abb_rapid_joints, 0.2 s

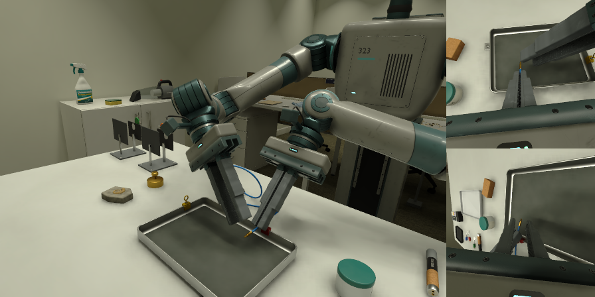R joints 58 26 -47 77 -99 76 44, 741 -72 67, 14 63 -76, -9 -76 -65, 25. L joints 62 13 -73 99 -153 89 74, 706 -41 50, 62 -9 -78, -5 -100 8, 3. Torso joints 646. Camera 1100 186 348, -73 -61 -32, -65 76 3
T_ROB_R: MoveAbsJ [57.9,25.6,-47.5,77.3,-98.9,76.1,44.3], vmax, fine, tool0;
T_ROB_R: g_MoveTo 24.5;
T_ROB_L: MoveAbsJ [61.9,12.5,-72.8,99.0,-152.7,88.7,73.9], vmax, fine, tool0;
T_ROB_L: g_MoveTo 2.7;
Set_torso [645.7];

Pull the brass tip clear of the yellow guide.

T_ROB_R: MoveAbsJ [56.8,31.0,-45.3,84.6,-99.7,75.6,54.4], vmax, fine, tool0;
T_ROB_R: g_MoveTo 27.5;
T_ROB_L: MoveAbsJ [62.2,13.1,-73.1,98.8,-152.3,86.7,71.8], vmax, fine, tool0;
T_ROB_L: g_MoveTo 0.2;
